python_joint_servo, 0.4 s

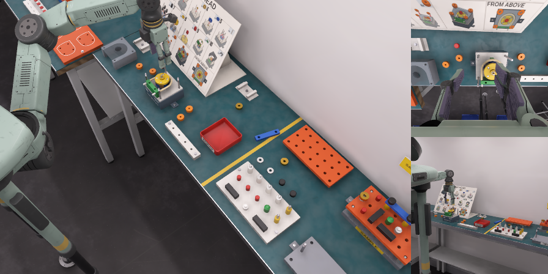R joints -42 111 79 88 69 101 -31, 751 -45 156, 1 0 -100, -31 -95 -1, 64. Torso joints 568. Base. Camera 44 -779 1144, 44 34 -83, 58 -81 -3
arm.servo_j([-0.739, 1.940, 1.385, 1.530, 1.210, 1.757, -0.545])
arm.gripper.move(0.064)
torso.move(0.568)
base.move(0.000, 0.000, 0.000)

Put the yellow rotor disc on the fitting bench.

arm.servo_j([-0.749, 1.890, 1.394, 1.697, 1.228, 1.697, -0.685])
torso.move(0.569)
